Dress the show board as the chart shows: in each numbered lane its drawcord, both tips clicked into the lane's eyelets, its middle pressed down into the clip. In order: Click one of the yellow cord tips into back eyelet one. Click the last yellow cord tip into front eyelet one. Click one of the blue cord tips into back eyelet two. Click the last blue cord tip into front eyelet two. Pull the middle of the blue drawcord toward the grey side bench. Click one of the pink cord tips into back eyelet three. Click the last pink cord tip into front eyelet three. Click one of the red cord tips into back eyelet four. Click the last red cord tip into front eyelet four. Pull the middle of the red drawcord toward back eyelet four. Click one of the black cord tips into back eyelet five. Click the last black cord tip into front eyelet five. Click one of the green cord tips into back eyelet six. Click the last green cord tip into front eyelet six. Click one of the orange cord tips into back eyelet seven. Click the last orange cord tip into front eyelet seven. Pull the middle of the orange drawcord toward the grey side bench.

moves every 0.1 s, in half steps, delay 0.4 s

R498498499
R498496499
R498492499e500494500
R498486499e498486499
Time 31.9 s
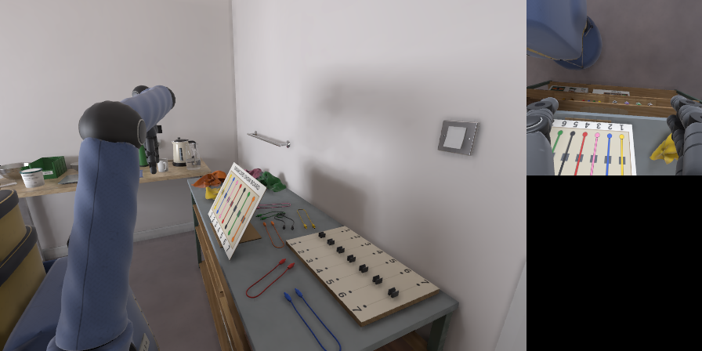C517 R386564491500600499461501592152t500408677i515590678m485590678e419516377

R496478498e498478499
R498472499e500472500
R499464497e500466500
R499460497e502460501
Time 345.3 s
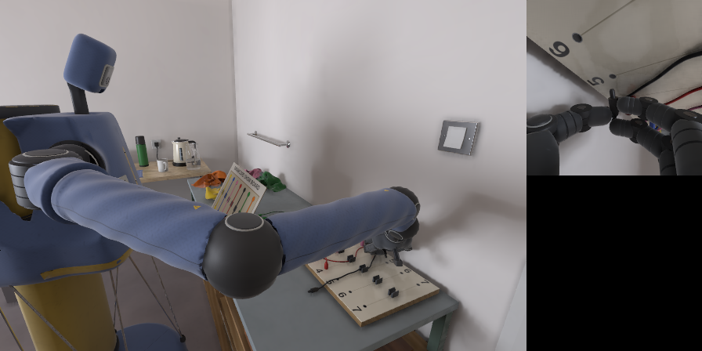C517 R604630436521571567403508521001t500485658i515513660m485505659e488556325

R497504495507494504500
R497506493505496503500
R499506494
R497506493
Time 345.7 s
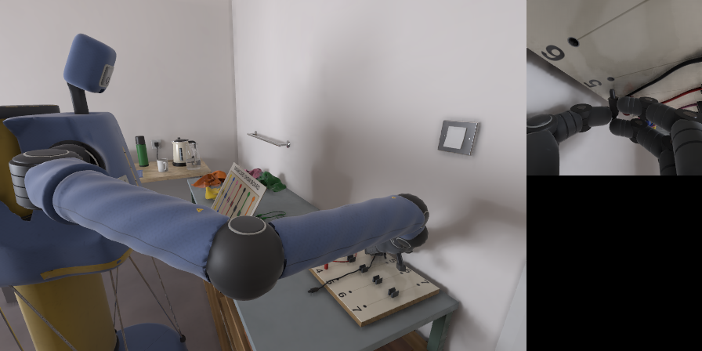C517 R603631436514567573401503517001t500485658i515513660m485505659e488558327

hold
hold
hold
hold
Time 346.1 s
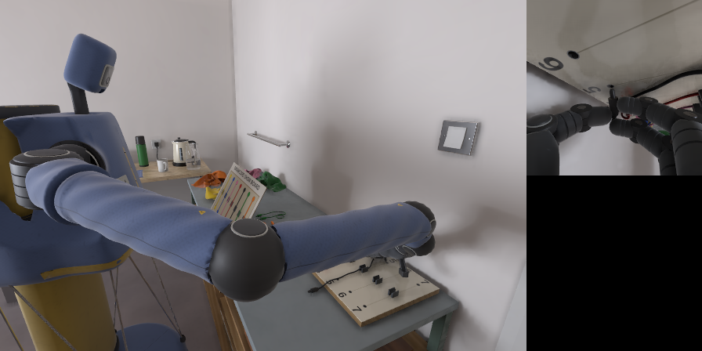C517 R603633434511564576401500514001t500485658i515513660m485505659e489559328

R499498498
R499500494
R498498489
R498496489
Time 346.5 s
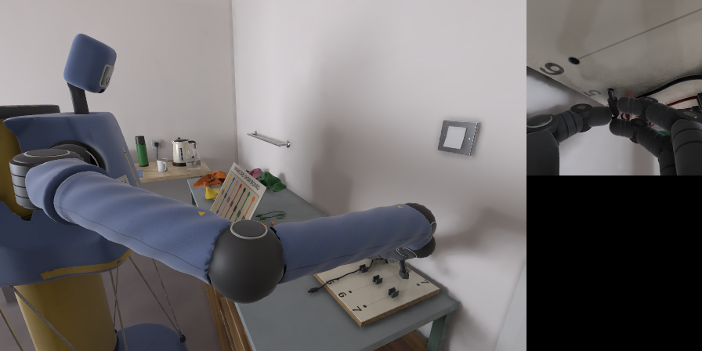C517 R603633434511564576401500514001t500485658i515513660m485505659e489560327

R498496489
R498498489
R497498487
R497498487
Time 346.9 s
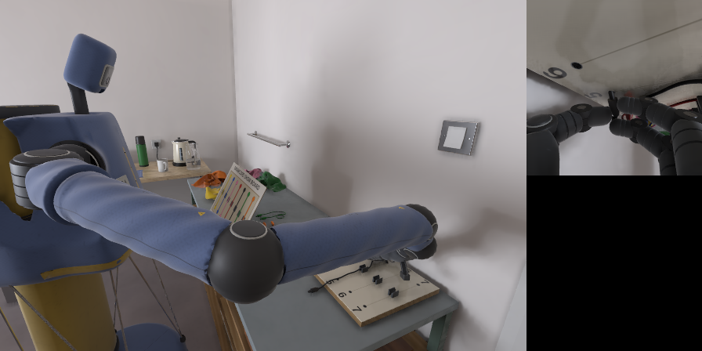C517 R603634433511564576401500514001t500486658i515513660m485505659e488560327

R499498487
R498500489
R497504495491498502500
R498506500483498502500t500501500i500498499
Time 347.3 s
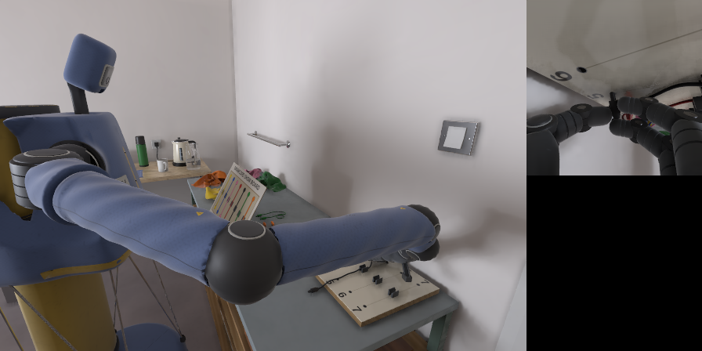C517 R603633430511564576401500514001t500485658i515513661m485505658e488559326

R499504506481500504500
R495508503479500503500
R495510503479500503500i500499500
R497512505481500504500m500501503
